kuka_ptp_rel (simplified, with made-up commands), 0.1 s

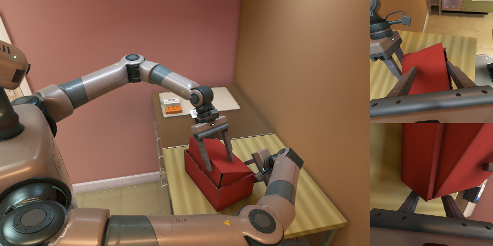R joints 77 25 -86 59 -63 63 23, 763 -65 989, 0 64 -77, 0 77 64, 57. L joints 95 24 -97 95 -77 55 -23, 630 -52 1097, 3 -50 -86, -100 0 -4, 88. Torso joints 809. Base. Camera 194 -593 1745, 39 73 -56, 88 -48 -2

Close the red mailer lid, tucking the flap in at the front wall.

L: PTP_REL {A1 -0.22, A2 0.11, A3 -0.18, A4 0.39, A5 -0.39, A6 -0.33, A7 0.28}
L: GRIP(92.1)
